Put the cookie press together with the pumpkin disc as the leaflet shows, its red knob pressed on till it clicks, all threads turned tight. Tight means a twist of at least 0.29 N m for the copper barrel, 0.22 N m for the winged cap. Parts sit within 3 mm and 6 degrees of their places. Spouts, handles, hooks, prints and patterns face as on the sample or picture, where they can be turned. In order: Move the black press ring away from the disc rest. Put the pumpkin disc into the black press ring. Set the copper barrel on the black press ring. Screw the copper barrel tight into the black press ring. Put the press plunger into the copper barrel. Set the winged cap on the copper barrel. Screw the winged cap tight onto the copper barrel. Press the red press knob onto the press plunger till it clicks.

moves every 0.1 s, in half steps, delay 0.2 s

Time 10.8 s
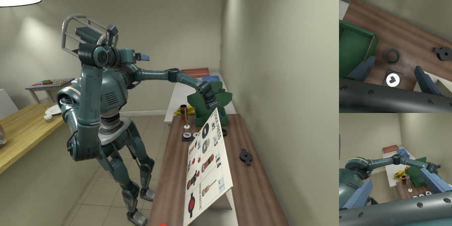C530 R463530417531530590595494469110e420581350 L563635462540592502504500400091e498583523

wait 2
L500508500
L498524498498500500500
L494550499
L494570503
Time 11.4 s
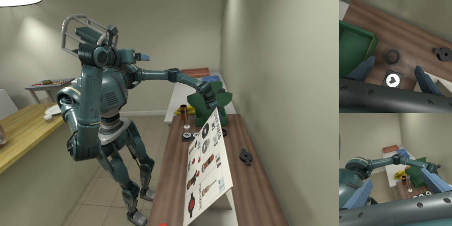C530 R463530417531530590595494469110e420581350 L563636462540591502504500400091e498583523

L501578504
L509572505
L510556502502500500500
L510536502
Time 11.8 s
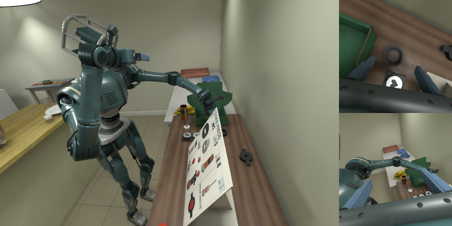C530 R463530417531530590595494469110e420581350 L562649463540592501504499400091e497589523

L506516499
hold
L500500500
hold
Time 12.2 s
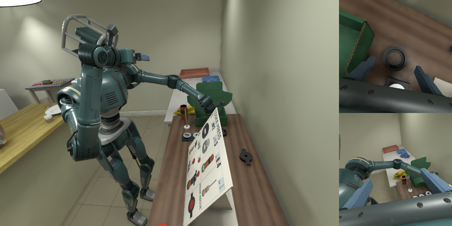C530 R463530417531530590595494469110e420581350 L564658463540592502504500400091e496593519

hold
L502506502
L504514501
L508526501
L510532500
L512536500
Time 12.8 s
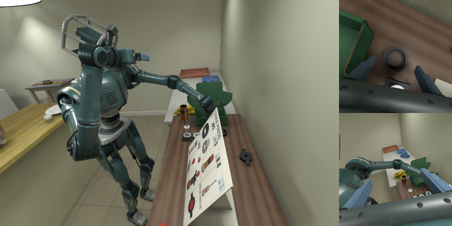C530 R463530417531530590595494469110e420581350 L565659463540592502504500400091e495594519

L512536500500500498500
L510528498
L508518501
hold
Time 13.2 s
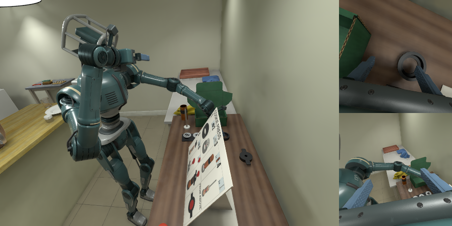C530 R463530417531530590595494469110e420581350 L567667463540591502504500400091e494597514

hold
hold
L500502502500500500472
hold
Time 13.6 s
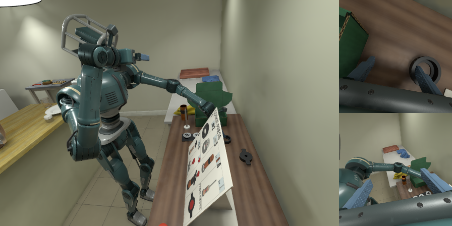C530 R463530417531530590595494469110e420581350 L568669463541591502504500400091e494598512

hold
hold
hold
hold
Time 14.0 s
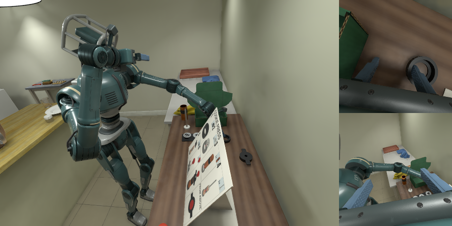C530 R463530417531530590595494469110e420581350 L568669463541591501504500400069e494598513

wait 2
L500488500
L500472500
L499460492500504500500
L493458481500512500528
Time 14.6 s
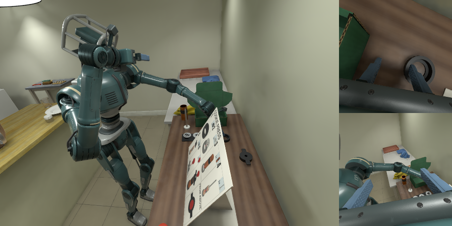C530 R463530417531530590595494469110e420581350 L568667464541591502504500400063e494598513

L483454454500528500500
L474456435500540500500
L479470443500534498500
L490492465500520498500
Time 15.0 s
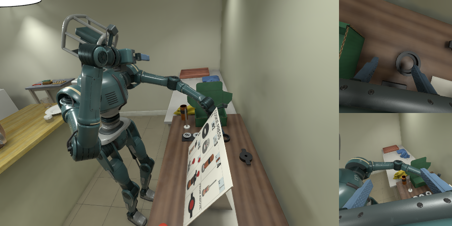C530 R463530417531530590595494469110e420581350 L566658457541591496490500401081e495594515

L501512484500510500500
L507522495
L506516497
L502506500
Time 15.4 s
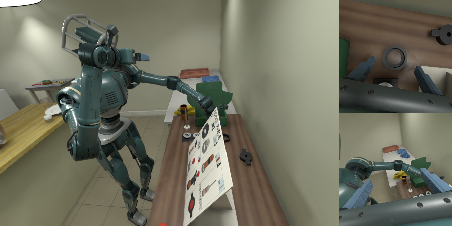C530 R463530417531530590595494469110e420581350 L565658450540591490476500403091e495593512

hold
hold
L502506500
L506514501
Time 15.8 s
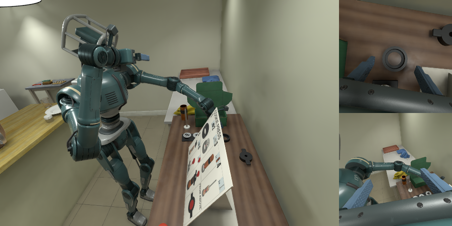C530 R463530417531530590595494469110e420581350 L565659450540591490476500403091e495594512

L510524498
L512530498
L512534496
L512534496
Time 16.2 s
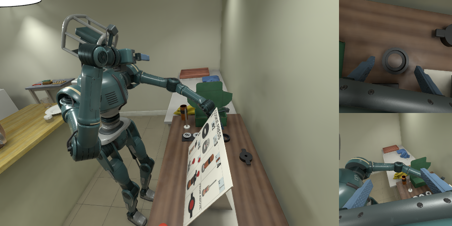C530 R463530417531530590595494469110e420581350 L566662450540591490476500403091e494595510

L510526498
L508516499
hold
L502502500
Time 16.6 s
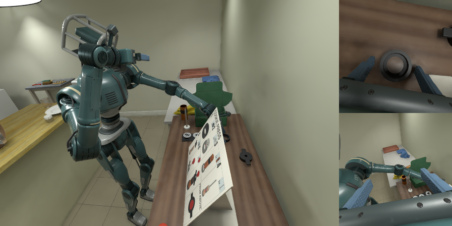C530 R463530417531530590595494469110e420581350 L568669450540591490476500403091e492598503

hold
L500500500500500498472
hold
hold
hold
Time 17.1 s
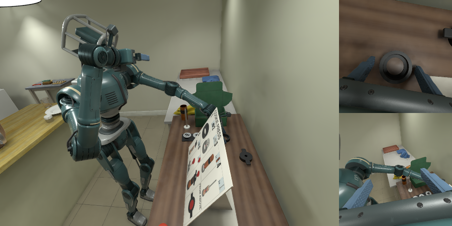C530 R463530417531530590595494469110e420581350 L569669450540591490476500403088e492598502

hold
hold
hold
L500500500500500500493
L500500500500500500504
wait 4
L500486500
L498472500
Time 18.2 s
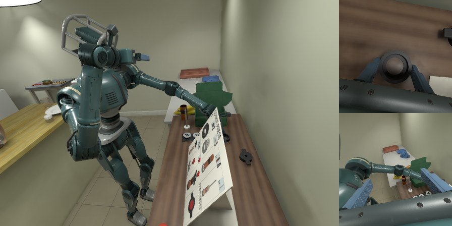C530 R463530417531530590595494469110e420581350 L569669450541591490476500403068e492598502

L486462502500504502500
L468460505503512504500
L447456508505520503500
L425454512507528505500
